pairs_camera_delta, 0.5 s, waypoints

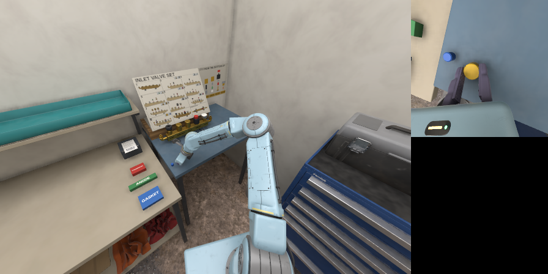R -150 134 837, -45 59 67, 34 -58 74, 26. Head -13 38. Camera 1465, 0 -78 -62

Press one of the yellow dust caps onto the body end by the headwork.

position x=-41 y=-65 z=+10 rotation rx=+0.2 ry=+8.3 rz=+6.7 grip=-26 | head pan=+0.0 tilt=-0.2
